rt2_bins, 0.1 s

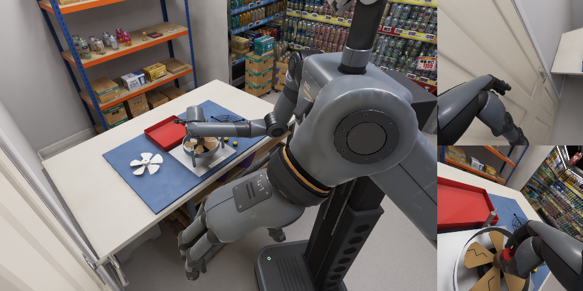R 465 -446 130, 1 0 -100, -28 -96 0, 23, tips 17 25 123, 25 64 125, 6 65 124, -13 40 64. L 430 416 615, 0 0 -100, -100 0 0, 96, tips 17 13 122, 29 -106 123, 6 -107 125, -18 -107 121. Base. Camera 459 601 946, -6 -76 -65, -99 12 -5

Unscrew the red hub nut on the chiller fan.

0 128 128 128 128 128 151 236 128 132 127 128 126 127 128 126 127 128 128 127 128 128 128 128 128 128 0 128 128 128 128 128 128 128 128 128 128 128 128 128 128 128
